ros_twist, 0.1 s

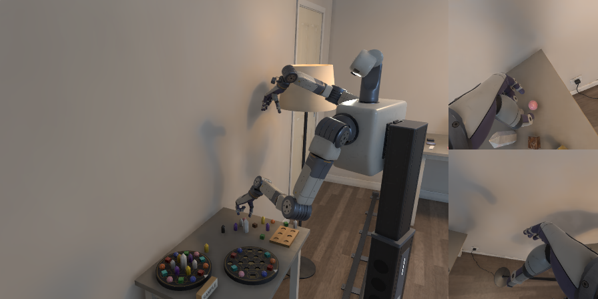R 605 -54 572, 0 0 -100, 100 0 0, 96, tips 15 -12 123, 21 106 124, 4 106 125, -13 107 122, -28 104 102. L 557 204 49, 0 1 -100, -90 -43 0, 31, tips 15 -15 124, 15 -79 126, 7 -43 74, -10 -41 66, -22 -39 60. Camera -528 1269 886, 72 -62 -30, -66 -75 -2

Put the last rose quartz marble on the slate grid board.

right_twist: {linear: {x: 0.000, y: 0.000, z: 0.000}, angular: {x: 0.00, y: 0.00, z: 0.00}}
right_gripper: {position: 0.096}
right_thumb: {thumb_x: 0.000, thumb_y: 0.000, thumb_z: 0.000}
right_index: {index_x: 0.000, index_y: 0.000, index_z: 0.000}
right_middle: {middle_x: 0.000, middle_y: 0.000, middle_z: 0.000}
right_ring: {ring_x: 0.000, ring_y: 0.000, ring_z: 0.000}
right_little: {little_x: 0.000, little_y: 0.000, little_z: 0.000}
left_twist: {linear: {x: 0.000, y: 0.000, z: 0.000}, angular: {x: 0.00, y: 0.00, z: 0.00}}
left_gripper: {position: 0.031}
left_thumb: {thumb_x: 0.000, thumb_y: 0.000, thumb_z: 0.000}
left_index: {index_x: 0.000, index_y: 0.000, index_z: 0.000}
left_middle: {middle_x: 0.000, middle_y: 0.000, middle_z: 0.000}
left_ring: {ring_x: 0.000, ring_y: 0.000, ring_z: 0.000}
left_little: {little_x: 0.000, little_y: 0.000, little_z: 0.000}
